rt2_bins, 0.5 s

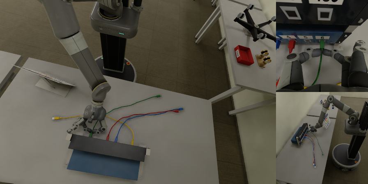R 739 28 50, 72 -7 -69, -10 -100 0, 2, tips 0 -14 156, 30 111 168, 0 12 160, -30 110 168. Base. Camera 801 163 820, -42 12 -90, -11 98 18

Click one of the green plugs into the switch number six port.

0 120 129 128 128 128 128 255 128 129 126 128 126 129 128 126 126 128 126 129 128 128 128
